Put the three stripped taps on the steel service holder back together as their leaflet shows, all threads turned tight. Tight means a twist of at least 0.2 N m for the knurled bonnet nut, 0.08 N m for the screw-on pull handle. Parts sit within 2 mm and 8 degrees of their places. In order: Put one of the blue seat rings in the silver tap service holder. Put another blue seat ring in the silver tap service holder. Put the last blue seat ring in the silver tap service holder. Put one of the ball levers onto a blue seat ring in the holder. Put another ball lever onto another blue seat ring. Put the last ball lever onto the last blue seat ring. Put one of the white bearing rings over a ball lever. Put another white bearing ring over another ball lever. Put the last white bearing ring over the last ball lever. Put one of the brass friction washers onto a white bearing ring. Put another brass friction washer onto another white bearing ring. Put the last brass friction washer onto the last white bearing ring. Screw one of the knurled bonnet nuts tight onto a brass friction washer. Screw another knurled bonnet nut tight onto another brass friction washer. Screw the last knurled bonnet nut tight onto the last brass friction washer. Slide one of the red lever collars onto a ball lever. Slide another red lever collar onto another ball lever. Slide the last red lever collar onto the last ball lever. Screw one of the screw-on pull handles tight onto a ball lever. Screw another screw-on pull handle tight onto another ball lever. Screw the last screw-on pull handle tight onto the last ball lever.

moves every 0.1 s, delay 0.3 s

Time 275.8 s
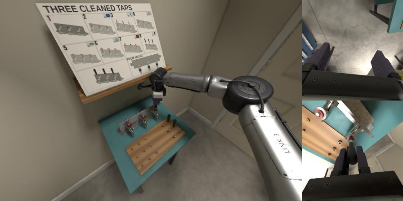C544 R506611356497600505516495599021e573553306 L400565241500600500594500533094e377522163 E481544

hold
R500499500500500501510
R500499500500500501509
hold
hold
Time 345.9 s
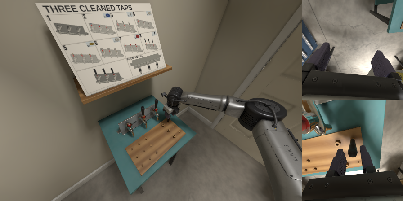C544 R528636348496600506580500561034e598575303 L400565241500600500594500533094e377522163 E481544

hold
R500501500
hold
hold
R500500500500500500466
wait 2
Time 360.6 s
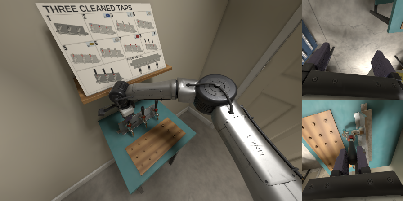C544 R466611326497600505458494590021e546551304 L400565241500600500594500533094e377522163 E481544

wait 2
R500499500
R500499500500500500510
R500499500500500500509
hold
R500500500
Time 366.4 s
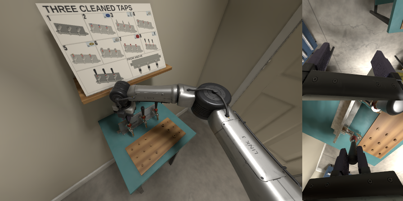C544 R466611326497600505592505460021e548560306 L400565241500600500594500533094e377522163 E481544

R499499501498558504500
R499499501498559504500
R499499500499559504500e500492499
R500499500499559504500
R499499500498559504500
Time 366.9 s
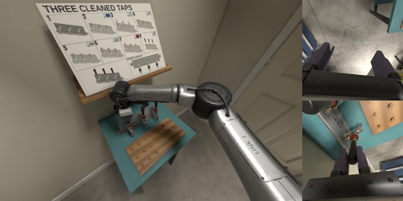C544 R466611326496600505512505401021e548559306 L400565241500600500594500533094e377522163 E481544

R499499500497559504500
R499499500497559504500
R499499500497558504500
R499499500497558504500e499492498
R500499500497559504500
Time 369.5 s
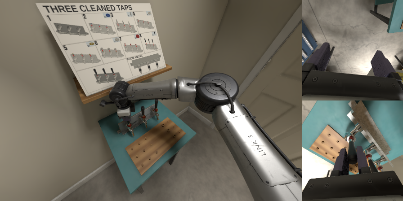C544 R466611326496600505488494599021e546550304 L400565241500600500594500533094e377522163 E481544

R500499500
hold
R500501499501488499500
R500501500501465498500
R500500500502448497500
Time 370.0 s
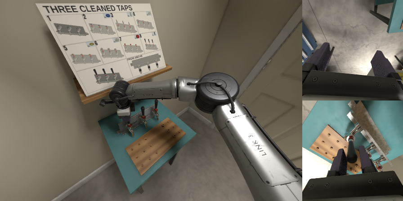C544 R466611326496600505488494599030e546550304 L400565241500600500594500533094e377522163 E481544

R500500501502442497500e502504501
R500500500502442497500
R500500500502442497500
R500500500503441497500
R500500500503441497500
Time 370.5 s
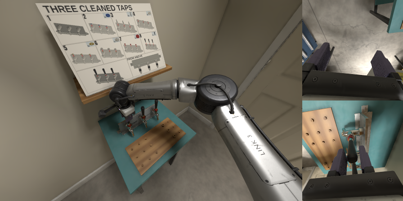C544 R466611326496600505419494558030e547552305 L400565241500600500594500533094e377522163 E481544

R500500500502442497500
R500500500502442497500
R500500500503442497500
R500500500503441497500
R500500500502441496500
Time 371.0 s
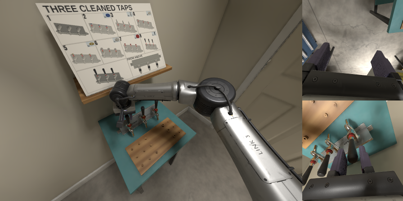C544 R466610326496600505409498459030e548556306 L400565241500600500594500533094e377522163 E481544

R500501500502441496500e499501500
R499500500502441497500
R500500500503442497500
R500500500502442497500
R500500500502441497500
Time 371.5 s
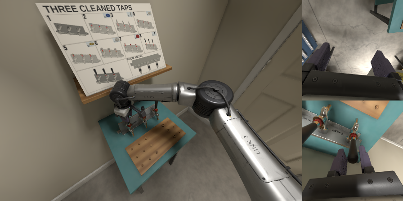C544 R466610326496600505490505401030e548558306 L400565241500600500594500533094e377522163 E481544

R500500500502441497500
R500500500503442497500
R500500500503442497500
R500500500502441496500
R500500500502441496500
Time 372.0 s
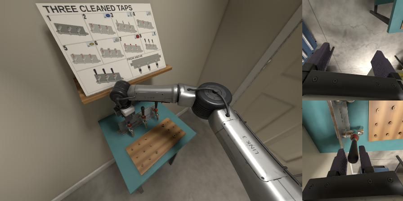C544 R466611326496600505580507441030e548561307 L400565241500600500594500533094e377522163 E481544

R500500500502441497500
R500500500502441497500e501501500
R500500500503442497500
R500500500503442497500
R500501500502442496500
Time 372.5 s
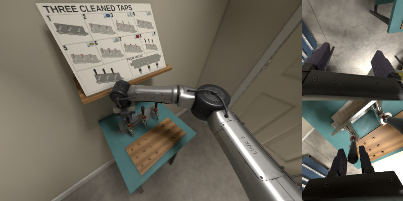C544 R466611326496600505592502540030e548562307 L400565241500600500594500533094e377522163 E481544

R500500500502453497500
R500500500501475499500
R500500500
R500500500
hold
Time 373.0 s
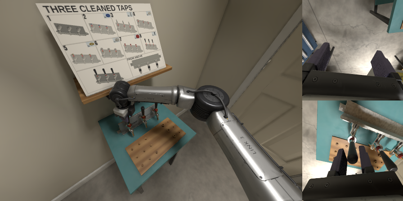C544 R466611326496600505532496595030e548564307 L400565241500600500594500533094e377522163 E481544

hold
hold
hold
R500501500
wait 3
R500500500500500500470
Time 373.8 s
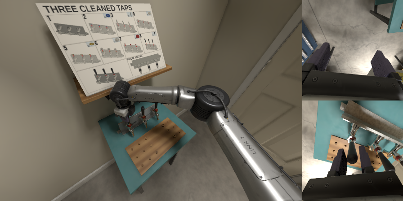C544 R466611326496600505532496595030e548564307 L400565241500600500594500533094e377522163 E481544

hold
hold
hold
hold
hold
R500500500500504500500
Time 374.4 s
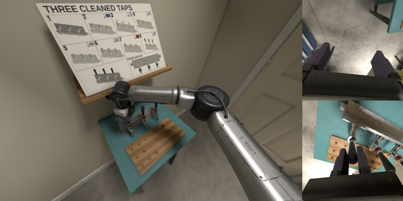C544 R466611326496600505532496595021e548564307 L400565241500600500594500533094e377522163 E481544

R500500500499523501500
R500500500498544502500
R500500500498556503500e501494499
R500500500497558504500
R499500500497559505500
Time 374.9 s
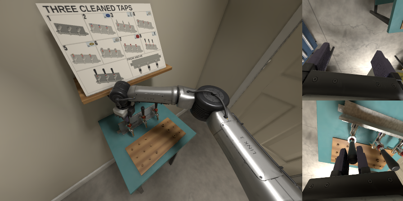C544 R466611326497600506559497581021e548563307 L400565241500600500594500533094e377522163 E481544

R499500500497559505500
R499500500498559504500
R499499500498558504500
R499499500498558505500
R499499500498559505500e501496500
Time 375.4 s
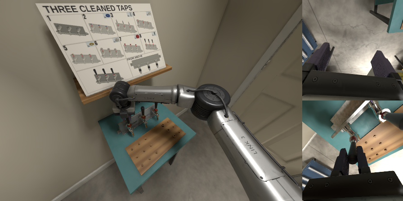C544 R466611326497600505599504490021e548562307 L400565241500600500594500533094e377522163 E481544

R499499500498559505500
R499499500498559504500
R499499501498558504500
R499499501498558504500
R499499500498559504500e501494499
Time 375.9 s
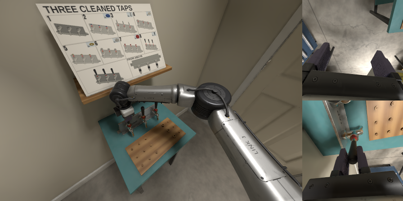C544 R467611331496600505550506413021e548560311 L400565247500600500595500532094e376521169 E481544

R499499500498559504500
R499499500498558504500
R499499500498558504500
R500499500497559504500
R499500500497559504500e500492498
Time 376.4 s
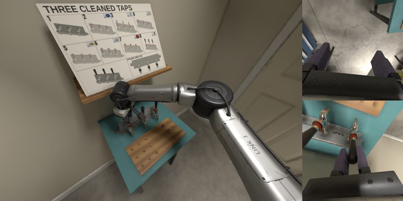C544 R466611326496600506442502419021e548558306 L400565241500600500594500533094e377522163 E481544

R499499500497558504500
R499499500497559504500
R499499500498559504500
R499499501498558504500
R499499501498558504500
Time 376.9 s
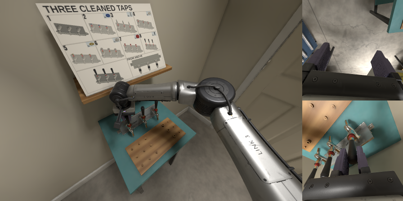C544 R466611325497600506400496509021e547555305 L400565241500600500594500533094e377522163 E481544

R499499501498559505500
R499499501498559504500
R500499501498555504500
R500499501499536503500
hold
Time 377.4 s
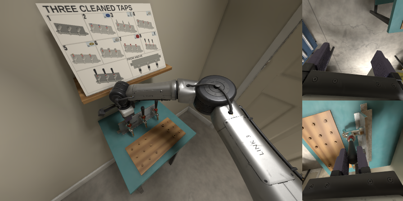C544 R466611326497600505458494590021e546552305 L400565241500600500594500533094e377522163 E481544

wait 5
R500498501
hold
hold
R500498501501501500510
R500498501501501500509
R500498501500500500500
hold
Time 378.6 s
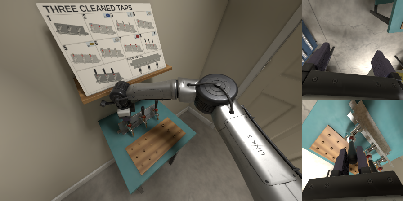C544 R466611326496600505488495599021e546551304 L400565241500600500594500533094e377522163 E481544

hold
hold
R500501500501488499500
R500501500502465498500e500500500
R500500500502448497500
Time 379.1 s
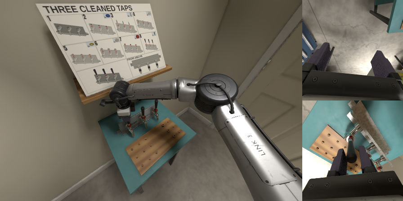C544 R466611326496600505488494599030e546551304 L400565241500600500594500533094e377522163 E481544

R500500500502442497500
R500500500502442497500
R500500500502442497500
R500500500503441497500
R500500500503441497500
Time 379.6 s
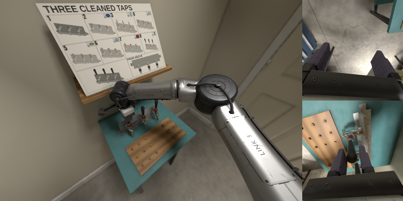C544 R466611326496600506425493566030e547553305 L400565241500600500594500533094e377522163 E481544

R500501500503441496500
R500501499502441496500
R499500500502442497500
R500500500502442497500
R500500500502442497500
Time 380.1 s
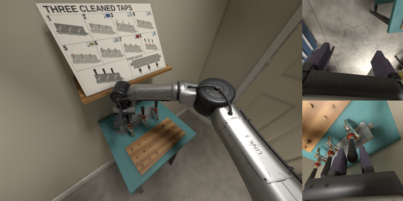C544 R466611326496600506402497479030e548556306 L400565241500600500594500533094e377522163 E481544

R500500500503441497500e502500500
R500499500503441497500
R500500500503441497500
R500500500502442496500
R500500500502442496500
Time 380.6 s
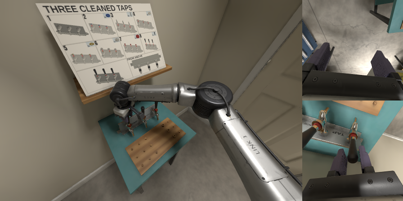C544 R466611326495600506479505402030e548558306 L400565241500600500594500533094e377522163 E481544

R500500500502441497500
R500501500502441497500
R500500500503441497500
R500500500503442497500
R500500500502442496500
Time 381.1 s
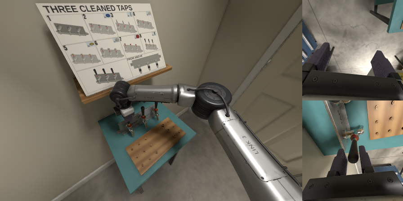C544 R466611326495600505574507433030e548561307 L400565241500600500594500533094e377522163 E481544

R500500500502442496500
R500500500502441497500
R500500500503441497500e500499500
R500500500503441497500
R500499500503441497500
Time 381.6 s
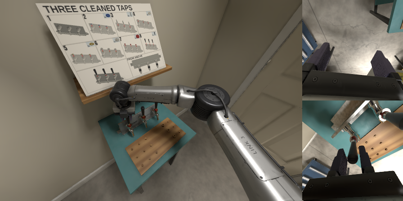C544 R466611326496600505598503520030e548563307 L400565241500600500594500533094e377522163 E481544

R500501500502454497500
R500500500501476498500
hold
hold
hold
